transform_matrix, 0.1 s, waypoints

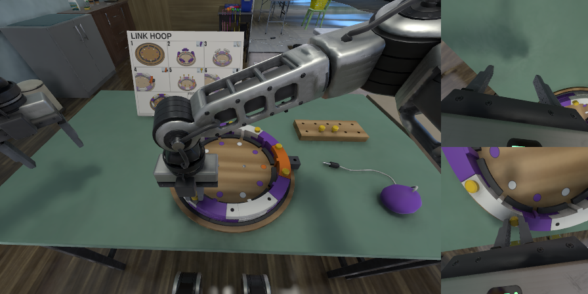R 299 68 60, 0 0 -100, 3 -100 0, 17. L 360 390 130, 0 0 -100, 69 -72 0, 83. Base. Head 2 47. Camera 119 2 416, 68 2 -73, 3 -100 0
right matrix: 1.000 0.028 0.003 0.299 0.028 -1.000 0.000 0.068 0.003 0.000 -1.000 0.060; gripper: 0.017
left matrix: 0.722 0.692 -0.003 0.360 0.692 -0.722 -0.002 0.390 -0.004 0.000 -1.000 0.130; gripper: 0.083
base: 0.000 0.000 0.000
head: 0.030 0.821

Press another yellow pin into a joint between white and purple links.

right matrix: 0.999 0.034 0.001 0.299 0.034 -0.999 0.000 0.068 0.001 0.000 -1.000 0.049; gripper: 0.000
left matrix: 0.722 0.692 -0.001 0.361 0.692 -0.722 -0.003 0.391 -0.003 0.001 -1.000 0.130
head: 0.028 0.821
